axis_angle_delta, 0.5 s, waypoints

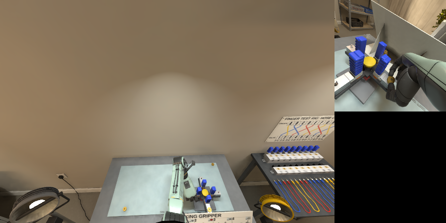R 461 -139 109, 6 -16 -98, -94 -34 0, 7, tips 16 37 130, 28 72 130, 8 54 89, -13 49 79. Base. Camera 117 6 1071, 80 5 -60, 7 -100 0

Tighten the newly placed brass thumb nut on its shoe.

position: 0.0 -0.1 0.0; rotation: 0.72 -0.33 -0.61 0.1; gripper: 1.2; thumb: 0.6 -0.3 -0.1; index: -0.4 0.5 0.0; middle: 0.0 0.0 0.0; ring: 0.0 0.0 -0.1
base: 0.0 0.0 0.0
